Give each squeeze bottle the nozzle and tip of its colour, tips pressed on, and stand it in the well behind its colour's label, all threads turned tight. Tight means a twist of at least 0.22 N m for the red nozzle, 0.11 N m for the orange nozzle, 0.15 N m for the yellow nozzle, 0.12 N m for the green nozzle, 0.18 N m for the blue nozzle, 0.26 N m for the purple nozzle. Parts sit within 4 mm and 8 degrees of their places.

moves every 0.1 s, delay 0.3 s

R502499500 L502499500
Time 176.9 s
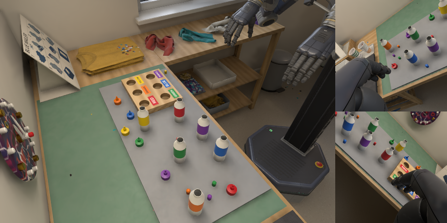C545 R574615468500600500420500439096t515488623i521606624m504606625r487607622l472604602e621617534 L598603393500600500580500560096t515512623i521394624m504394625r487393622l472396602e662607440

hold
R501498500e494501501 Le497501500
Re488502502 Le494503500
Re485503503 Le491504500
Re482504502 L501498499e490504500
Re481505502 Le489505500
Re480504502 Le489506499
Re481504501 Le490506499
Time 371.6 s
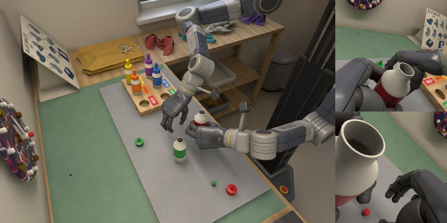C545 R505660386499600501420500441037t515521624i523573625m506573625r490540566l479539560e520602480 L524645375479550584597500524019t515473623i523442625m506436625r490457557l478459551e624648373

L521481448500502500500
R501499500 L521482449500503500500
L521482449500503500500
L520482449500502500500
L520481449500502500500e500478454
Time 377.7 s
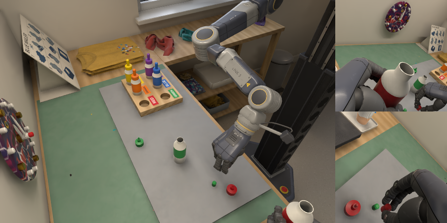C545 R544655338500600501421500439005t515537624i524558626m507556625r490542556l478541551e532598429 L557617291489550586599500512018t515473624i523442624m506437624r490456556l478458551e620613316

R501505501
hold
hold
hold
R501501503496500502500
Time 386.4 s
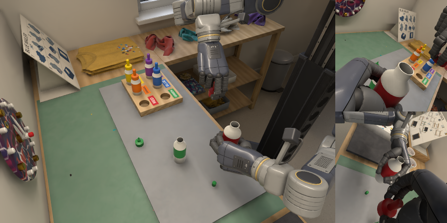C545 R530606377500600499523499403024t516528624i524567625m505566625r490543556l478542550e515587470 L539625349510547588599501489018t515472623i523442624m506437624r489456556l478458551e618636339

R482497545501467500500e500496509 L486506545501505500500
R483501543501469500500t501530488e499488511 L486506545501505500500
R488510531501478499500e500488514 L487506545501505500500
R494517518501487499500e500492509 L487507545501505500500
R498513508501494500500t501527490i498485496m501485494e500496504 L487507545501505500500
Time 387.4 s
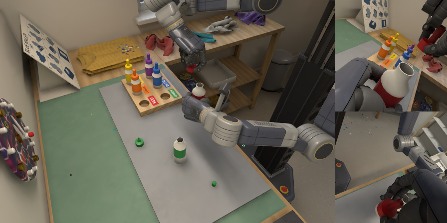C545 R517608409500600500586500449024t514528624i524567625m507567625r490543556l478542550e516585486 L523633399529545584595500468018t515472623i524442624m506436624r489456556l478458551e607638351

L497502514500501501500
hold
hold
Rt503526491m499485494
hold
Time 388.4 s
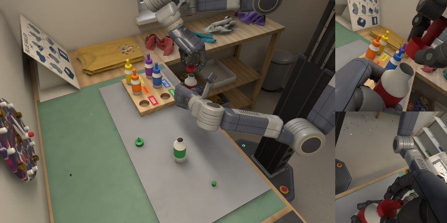C545 R517608409500600500586500449024t514528624i524567625m507567625r490543556l478542550e516585486 L519635413533544583593501463018t515472623i524442624m506436624r489456556l478458551e601637356

hold
hold
R502503499498500500500t503521493i498489497m499488495 L502499500500500499500
R503508498497499499500 L502499500499501498500
R502510499498496499500 L502499499499503499500
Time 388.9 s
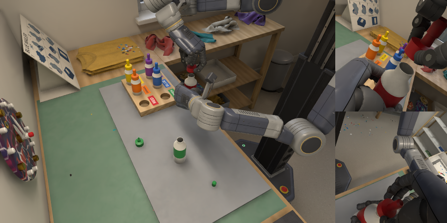C545 R517608409500600500586500449024t515528624i524567625m507566625r490543556l478542550e516585485 L519635413533544583593501463018t515472623i523442624m506436624r489456556l478458551e601637356

R501509499500491500500t501521493 L502500499500506500500
R501507499500484500500e496489488 L501499500500510500500
R502505499500477500500e495477487 L501499500500514500500
R502503499500473501500e494471480 L502499500500517500500
R501503499500471501500e495469476 L502499500500518500500
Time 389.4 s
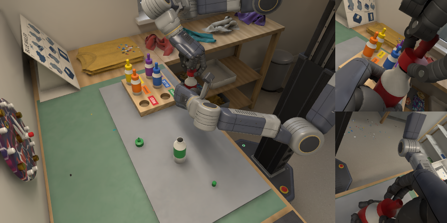C545 R518613408502600498591497458024t516527624i524567625m506566625r490543556l478542550e516588484 L520636413539544581590499457018t515472623i523442624m506436624r489456556l478458551e599635355

R501503500500472500500e498471478 L502498499500517500500
R502504500500475500500t501525492i498487496m500487495e499475477 L502497499500516501500
R502505500500481500500t501528490i498485495m500486494e500482481 L501497500500512501500
R502505500500490500500t501531488i497484494m500484493e501487489 L501497500500506500500
R502505501500507500500i497484495e501495506 L501498500499496500500
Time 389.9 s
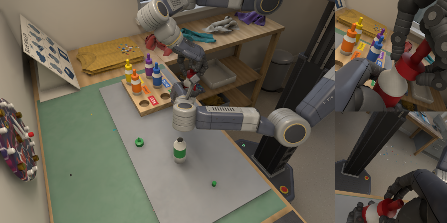C545 R517614408502600499600498508024t516527624i524567625m506566625r490543556l478542550e514573475 L521636412563544564572498431018t515472623i523442624m506436624r489456556l478458551e585624355

R502503501500524500500e500501520 L500497500499485501500
R502503501500538500500 L500497500500476501500
R503503502500547500500 L501497500500471500500
R503502502500551500500t507532488 L501497500500469500500
R502502502500552499500e514501551 L500497500500468501500
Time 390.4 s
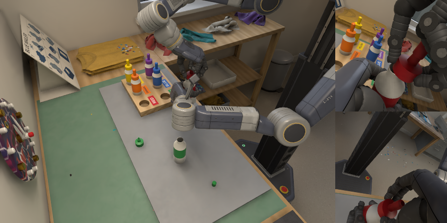C545 R517615408502600498600498498024t513527624i523566625m507566625r490543556l478542550e514566475 L520636413558544568577498436017t514472623i523443624m506437624r489456555l478458551e584624355

R502502502500552499500 L499497499500468501500
R503502501500551500500e521483544 L499497499500469500500
R503502501499548500500e520486536 L500497499500471500500
R503502502499545499500e516498527 L500497499500473501500t502487497i500505499
R502502501500542500500e510503517 L500497499500475501500
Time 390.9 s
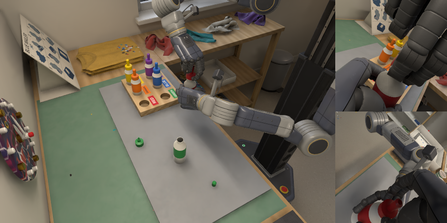C545 R518616409499600498556499417024t512527624i523566625m507566625r490543556l478542550e520566501 L518636414510545589600498490018t514472623i523442624m506437624r489456555l478458551e610642358

R501501500500539500500t507532488i498485495e505503508 L500497498500476501500
R501501500499538500500e502501503 L501497499500477501500i499508498m500502499
R502502500499538500500e497503496 L501497499500477500500
R502501500500538500500e490510486 L501497499500477500500
R502501499500539500500 L501497499500476501500
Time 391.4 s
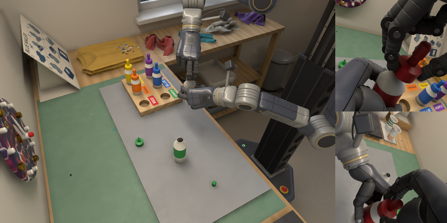C545 R518616409498600499481499402024t516527624i523567625m507566625r490543556l478542550e527562513 L516636413466545583592498539018t514472624i524441625m506438624r489456555l478458551e626648369

R502501499500542500500 L501498498500475500500
R502501499500545501500 L500498498499473500500
R502501498500548501500 L500498497499470501500t503486496i499506498
R502501498500550500500t502532488e485491438 L500498496500468501500
R502501498500551500500e492488437 L500498496500468501500
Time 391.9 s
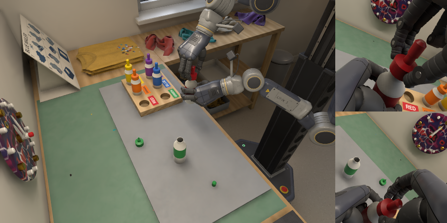C545 R518616409498600501420499441024t517527624i524567625m507566625r490543556l478542550e522561504 L514636413434545560566498575018t514473624i524442625m506438624r489456555l478458551e631649374

R502499498500551501500e500481441 L501499497500468500500
R502499499500551501500e507477448 L502499498500468500500
R502499499500550500500e509481458 L502499499500469500500
R501499499500543500500e508487468 L502499499500473500500e470482530
R500499499500534500500t501532487m499486494e506493478 L502499499500478500500e483486530
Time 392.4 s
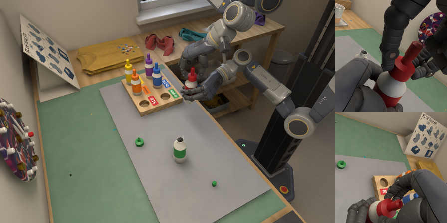C545 R519617408499600502405498531024t517527624i524567625m507565625r490543556l478542550e517553472 L513635410411544512513499599017t516472623i524442625m506438624r489456555l478458551e613646378

R500500499500521500500 L503499500500487500500
Re501499497
hold
hold
R502493499 Le503501503
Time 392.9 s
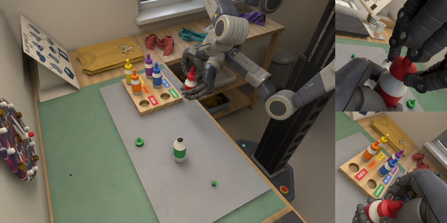C545 R518616408500600504442497581024t514527624i523566625m506566625r490543556l478542550e521547457 L513635408413544477474499596017t516472623i524441625m506437624r489456555l478458551e599638392

R501487500500498500500e499500504 L501499501500502500500
R501489501500487500500e498501509 L501501501500508500500t499488497i498507498e514509496
R501494500499474499500e497501517 L501504500500516500500
R501496499499462500500e495502526 L502505500500524500500t495489497i498508497
R502496499499454500500e494506535 L502505500500530500500
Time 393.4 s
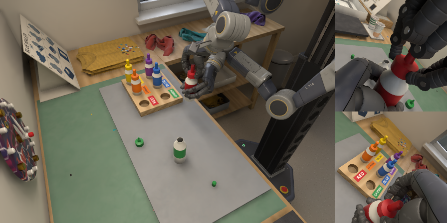C545 R519614409499600504438496579024t515527624i523567625m506566625r490543556l478542550e521546457 L513634408413544479476499597016t519471623i524441625m506437624r489456555l478458551e599638393

R502497500500450500500e493514545 L502504501500532500500
R501498501500449500500t497531488e495522553 L502502502499533500500
R501500501500450500500e498527559 L502499501500533501500i499505499m500504499
R501500501500451500500 L503499501500532501500
R501499501500453500500 L503499500500530501500
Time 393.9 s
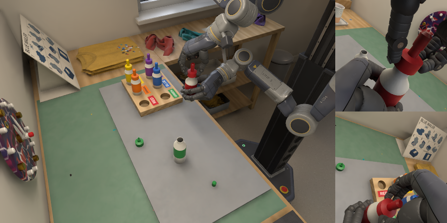C545 R519613408497600503401497510024t517528624i523567625m506566625r490543556l478542550e518549473 L513636410414545523525498597016t516470623i523443624m506436624r489456556l478458551e616647382

R501500501499456500500 L503498499500527501500
R501500500499458499500e516523541 L503498499501526501500
R501500499500459499500 L502498499501525501500t499492498i499505498m499504498
R500500499500460500500 L502498499500525501500t499491498i499506498
R500501499500460500500 L502499500500526501500t499492498i499505498
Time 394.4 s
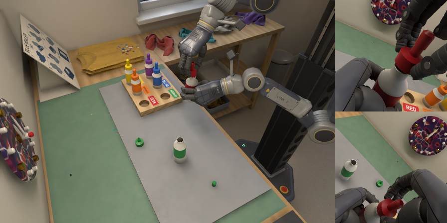C545 R518613409496600500430497429024t515528624i523567625m506566625r490543556l478542550e522563503 L515636413440545566573498568016t515470623i523442625m507436625r489456556l478458551e631649376

R500501500500460500500e500522501 L502499500500526500500t499490498
R501500500500457500500e495518492 L502498500500527500500t500489497m500505498
R501499499500454500500 L503498501500529501500t499491498i500503499m500504498
R501500499500452500500 L503499500501530501500t499492499i500503500m500503499
R502500499500450500500e483509462 L503499499501531500500t499493499i500502500
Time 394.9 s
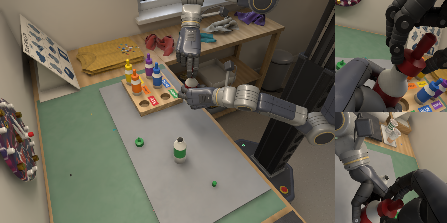C545 R518613409498600497499497400024t515528624i523567625m506566625r490543556l478542550e526575512 L516635413477545586596498527016t515471623i523443624m506436625r490456556l478458551e625649373

R502499498500454501500 L503498499500529500500t500491498i499504499
R502499499500462501500 L503497500500523501500t500489497i499505498m500505498
R502499500500474500500e492495475 L503498500500515501500t500490497m500504498
R502499500500489500500t502527490i498485495m499486494 L502499501500507500500t500494499i500502500m500503499
Rt501521493i499489496m500489496 L502499501i500502500
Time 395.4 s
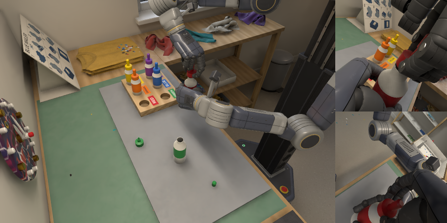C545 R518613408501600496576497436024t515528624i523567625m506566625r490543556l478542550e518582496 L519635413526544586596499472017t514471623i523442624m506436625r490456556l478458551e605641364

Rm500489496
Ri499489497
hold
hold
L500500499
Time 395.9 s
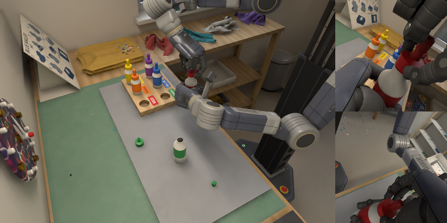C545 R518613408502600496586497449024t515527624i524567624m506566625r490543556l478542550e516581490 L520635413534544583593499462018t514472623i524442625m507436625r489456556l478458551e600638362

hold
hold
Lt501493498
R501500499
hold
Re499493499
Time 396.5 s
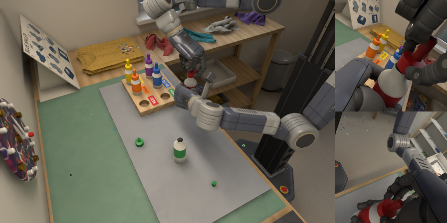C545 R518613408502600497586497449024t515527624i524567625m506566625r490543556l478542550e516581490 L519635413534544583593499463018t514472624i524442625m507436625r489456556l478458551e600638362

R502499500e500487503
Rt502521494e500482503
R500501500500496501500e499483498 L500500500500502503500
R497503499501491502500e497488488 L499500500500505506500
R497503498501485501500 L499499500500510505500
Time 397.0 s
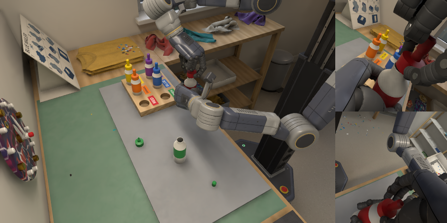C545 R518613408502600497586497448024t515527624i524567625m506566625r490543556l478542550e516578490 L519635413534544583593499463018t515472623i524442625m507436625r489456556l478458551e600638362

R499504498500479500500 L500499499500514503500
R501505499500474500500t503525491i497488496m499488495 L501498499500516501500t502490498i499507498m499506498
R502505500500471501500t503529490i497486496m499486495e496498470 L502498500500518500500t502488498
R502505500500471501500t504532487i497485495m500485494e498488472 L502497499500518500500t503486497i499507498m499507497
R502506501501473500500e500481474 L502497498500516501500
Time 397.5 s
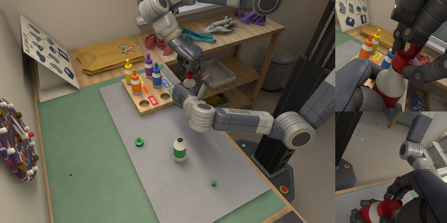C545 R516614408501600497595498469024t515527624i524566625m506566625r490543556l478542550e515574484 L519636413543546578586504450017t515471623i524442625m507436625r490456556l478458551e594634361

R502507501501479500500e501486480 L501497498500512501500
R502505500501487501500t503531488e501493487 L501497498500507500500
R502504501501503501500e500498500 L501497499500498500500
R502504502501520500500e500503517 L501497500500487500500
R501504503500536500500t499531488e501505534 L500497500500478500500
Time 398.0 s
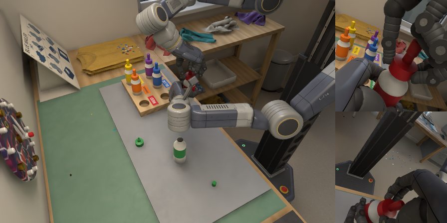C545 R516616407502600498598498518024t517528624i523567625m506566625r490543556l478542550e514567471 L520636412564546561567505426016t516471623i524443625m506437625r490456555l478458551e580621361

R501504502500546501500e504509546 L499496500500472501500
R502503502500550500500e508507550 L499496500500469501500
R502503502500551500500 L500497500501468500500
R502502502500552500500t506530489m499483493e516493547 L500497499501468501500
R501502502500552500500e520482544 L500496499500469501500
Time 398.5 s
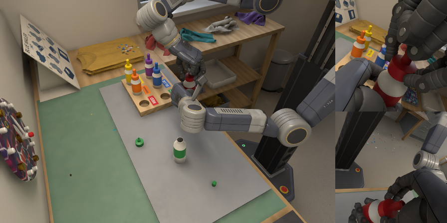C545 R516617407501600498597499474024t513528624i523567624m506567625r490543556l478542550e515568483 L519636413545547576585504447016t515471623i524443625m506437625r489456556l478458551e593633361

R501503502500549500500t508529489i498484495m499482493e519484535 L500497499500471501500
R502503502499544500500e516493527 L500497499500473501500t500487496i498508497
R501503501499541500500e511500518 L500497499499475501500
R501502501500539500500e507501512 L500497499499476501500
R502502500500538500500e502503505 L500497499500477501500
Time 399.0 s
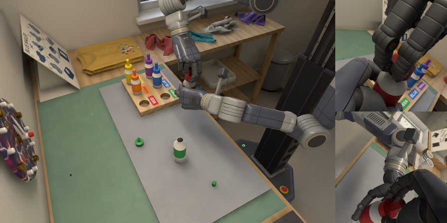C545 R517617408498600499535500406024t513528624i524567625m506567625r490543556l478542550e524562506 L516636413495546589600504504016t516471623i524442625m506437625r490456555l478458551e617646369

R502502500500538500500e496511498 L501497499500477501500
R502502500500538500500e490519490 L501497499500476501500
R501502500500540501500e486512480 L501497499500476501500
R501502500500542501500 L500497499500475501500
R502501499500543500500t501530488m500485494e484486461 L500497498500474501500
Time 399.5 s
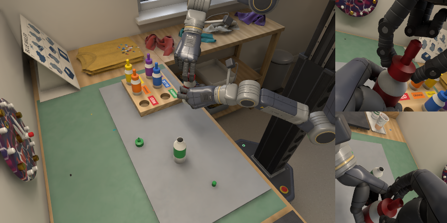C545 R517617408498600500458500409024t517528624i524567625m506566625r490543556l478542550e525565510 L514636413453547575586504552016t515471623i523443624m506437625r490456556l478458551e631649375

R502501499500545500500 L501497498499472500500
R501502499500548500500e486490443 L501497498499470500500
R502502498500551500500e490487440 L500497498500468501500
R502502499500552500500e499478440 L501496498499468501500
R502502499501551500500e506473446 L501496498499468501500
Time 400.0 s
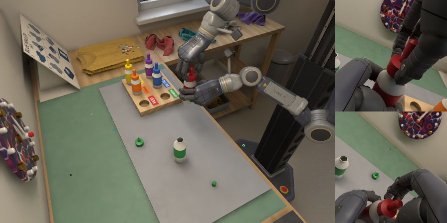C545 R517617408499600502409499459024t516527624i524566625m506565625r490543556l478542550e518561493 L512636411426547548556504583016t516471623i523443624m506438625r490456556l478458551e628649377

R502501498500551500500t505532488i498486496e509479452 L501496499499468501500
R502501498500547500500e509485462 L502496500499471500500
R502502498500539500500e507492473 L503497500499476500500
R502502498499526500500e504497484 L503497501499483500500t499488498
R502502498499512500500
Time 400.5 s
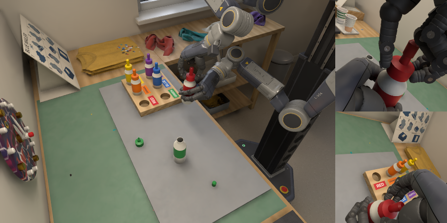C545 R517617408500600503414498551024t513527624i524565624m506565625r490543556l478542550e519550464 L511636408411546497499504600016t516471623i523443624m506438625r490456556l478458551e608643387

hold
R502503498t507532488i497486495 Li499507498
hold
Rt504517496i499493498m500492497
Rt499500500i501500500m500499500 Lt499487496i499509497
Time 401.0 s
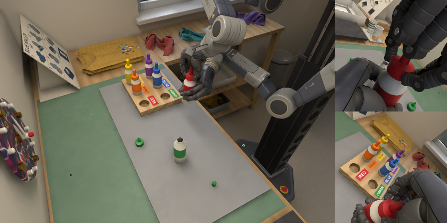C545 R517617408500600503442497581024t512527624i524565624m506566625r490543556l478542550e521547456 L512636407415546475474504597016t515471624i523442625m506438625r490456556l478458551e600638395

Rt500499500i501501500m500501500
R502503498t500497500i500502500m500502500
Rt500497500i500503500m500503500
Rt501493500i500507501m500505500r500499502l500499501
Rt502495500m501505500r500497503l501498505
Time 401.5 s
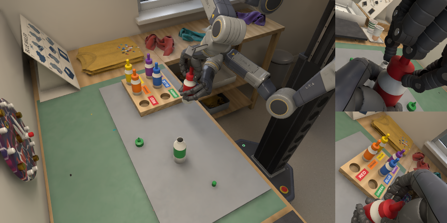C545 R517617408501600503441498581027t512526624i524567625m506568625r490543556l478542550e521547456 L512635407414546475474504597016t516471623i524442625m506437625r490456556l478458551e600638395

Ri499503500r500498506l500499504
Ri499500500r500499504l501498504 L501501499t499490498i499505499m500505498
Rt501500500l501499504 Lt499492498i499503499m500504498
R501499500500493500500m500499499r500500502l501499504 L501500499500504500500i499504499
R501499500500482500500m500498500r500500502 L501500499500511500500
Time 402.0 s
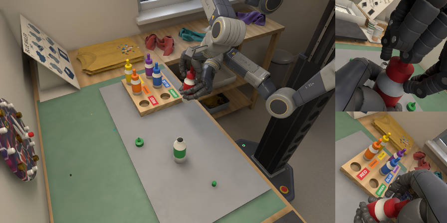C545 R517618407501600503442498581040t514519624i524574625m506576626r490540559l478540554e521547456 L512635407415546475474505597015t515471623i524444624m506437625r490456556l478458551e600638395

R502499500500470500500r500500502 L501501500500518499500
R502499500500460500500r500500502l500500501e496500527 L501500501500525500500
R502500500500455500500i500501500r500500502e492512537 L502499501500529500500t500490498
R501500500499453500500r500500502e494515543 L502500501500529500500t500488497i499505498
R500499501499453500500e496519551 L501500502500529501500t500487497i499506498m500506498
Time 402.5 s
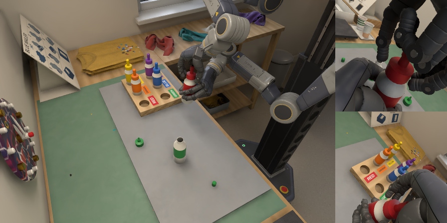C545 R517618408500600503422499563040t515519624i524573625m507574625r490540563l479539559e520546460 L511636408412547489490505599017t514472623i524443624m506437625r490456556l478458551e605641390

R501499501500453500500e498526556 L501499502500530500500t500486496
R501500501500453500500e504531555 L502499502500530500500t500486497
R501500500500453500500 L502499501501529501500
R501499500500455500500t500501500 L502499500501528501500
R500499500499458500500e515518539 L502499500500526500500
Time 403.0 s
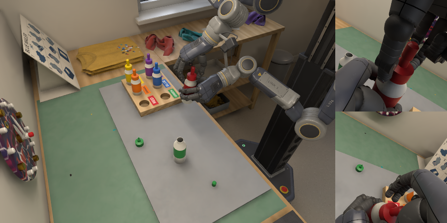C545 R517618408499600502402499479040t515519624i524574625m507574625r490540566l479539559e518555485 L512636410420547537544505589016t514472623i524444624m507438625r490456556l478458551e624649378

R500500499499460500500 L502499499500525500500
R500500499500461500500 L502500500500525501500t501489498i499504499m499505498
R500500499500461500500 L502499501500525501500t501486496i499505498m499506497
R501500499500459500500 L502499501500526500500t501488497m499505497
R501500500500457500500 L502499501500527500500t501486496m500506497
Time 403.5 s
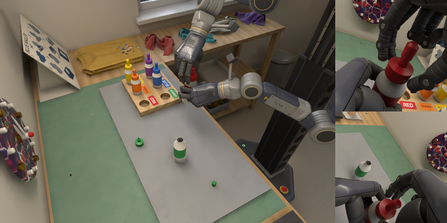C545 R517618408497600500450499413040t515520624i524574625m507574625r490540566l479539559e524566509 L514636412449547572583504556016t514472623i524444624m507437625r490456556l478458551e631649375

R501500500500456500500e490523480 L503499501500528500500t501488497i499505499
R502500499500454500500 L503499500501529500500t500492499i499503500m500504499
R502499499500452500500e485508466 L503498499501530500500t500490498i499504499m499505498
R502499499500452501500 L504498499500530501500t500488497i499506498
R502500499500453501500e486493458 L504498500500529501500t501489497i499505498
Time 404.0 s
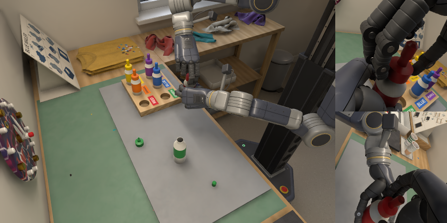C545 R516618408499600499526499403039t515520624i524574625m507574625r490540566l479539559e523580507 L515636413490547588599504509016t515471623i524444624m507437624r490456556l478458551e618647369

R502500499500453500500 L503499500500529500500t501490498i499504499
R501499500500457500500e491490456 L503499500500527500500
R502499500500464500500e495485466 L503499500500522500500t500489498i499505499
R502499500500476501500e497482477 L503499500500514500500t501487497i499507498m500506497
R502499500500490501500 L502499500t500489497i499506498
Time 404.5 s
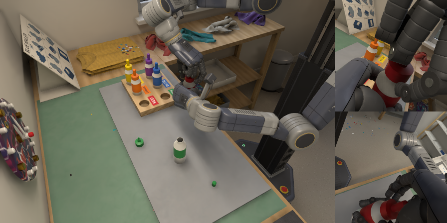C545 R517618407501600497592498461039t515520624i524574625m507574625r490540566l479539559e515581485 L518636413539546580589505454016t515472623i523443624m506437625r490456556l478458551e596635361

L502499501499501500500t500491498i499505498m500504498
hold
L501500500i499503499
Rt500504500i500495500m500495500 L500500499499500501500
R500498500501500501500 L500500497497500501500
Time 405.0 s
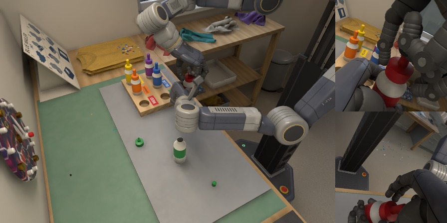C545 R517617407502600498600498498039t515520624i524574625m507574625r490540566l479539559e514575476 L520635412556546569576505435016t515472623i523444624m506437624r490456556l478458551e586627360

R500496499502500501500t500501500i500495500m500494500 L501500496495500502500
R500496499502500501500t500498500i500495500m500494500 L501500496494500502500
R500497499i500495500m500494500 L501500498495500501500
Ri500495500m500494500 L501499499
Ri500495500m500500499 Lt501490498i500505499
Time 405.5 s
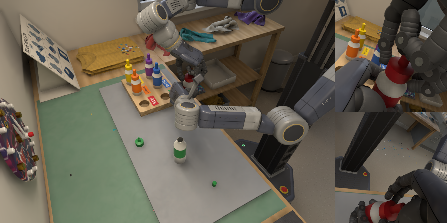C545 R516617407501600499600499497032t515522624i524569625m507569626r490540566l479539559e514574475 L519636411555550567576503435017t515472624i523443624m506437625r490456556l478458551e586627359

Ri500495500 Lt501489498m500505498
R501499501501507500500t500501500i500499500m500498499 L501500500500496501500t501487497i499507498m500506497
R502499501501518500500t501513498i499495498m499492498r500500499l500500499 L501500501500488501500t500486496m499507497
R502500500500530501500t501521495i498491496m499488496r500500497l501500497e502502528 L501499501500481500500
R502499500500540501500t501517496i499493497m499490496 L501499501500475500500t500487497
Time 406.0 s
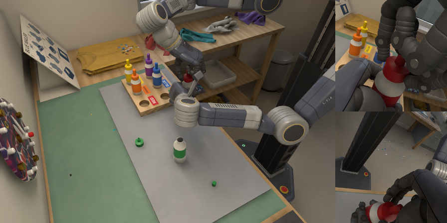C545 R516616407500600500600500497030t515520624i524563626m507566625r490540566l479539559e514573474 L519636411555553564576501435017t515472624i524443625m506437625r490456556l478458551e585626358

R502499501500546500500t502519495i499492497m500488495r500500497l501501497e509501544 L501500500500472501500
R502499501499548500500t502522494i499491497m500486494r500500497l501501497 L501500500500471500500
R501499501499548500500t503525493i498489497m499484494e515491542 L500500499500470500500e521513507
R501500501500547500500t503528491i498487496m498483493r500500497l500500498 L499500499500470501500e535520516
R501500500500546501500t504531489i498486494m499481491l500500498 L500500498500470501500
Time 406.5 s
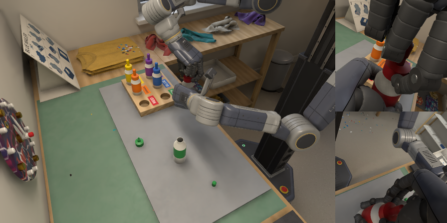C545 R516616407500600501581500441024t515523624i523561625m506565625r490540563l479539556e516574491 L517636412527554580595501468016t515471623i523443625m506437624r490456556l478458551e601638360

R501500500500543501500t503530489r500501497l500500498 L500500497500472500500
R501499501500540500500i497486494l500501498e510478511 L500499497501474501500
R502500501501539500500e504493505 L500500497501476501500
R502500500501538500500r499501499e498502498 L499500497500476500500
R501500499500539500500e492511488 L499500497500475500500
